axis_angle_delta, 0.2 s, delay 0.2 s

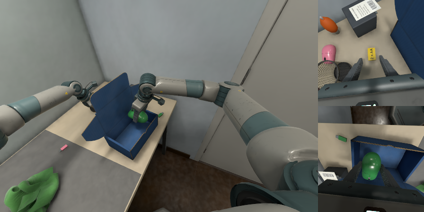R 629 -80 130, 22 20 -96, -67 75 0, 68. L 801 99 85, 21 -42 -88, -90 -44 0, 65. Base. Camera 135 -27 693, 67 -23 -71, -33 -94 0

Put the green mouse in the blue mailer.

right position: 0.3 0.2 -8.0; rotation: 0.30 -0.95 -0.03 0.1; gripper: 5.8
left position: 0.0 0.0 0.0
base: 0.0 0.0 0.0
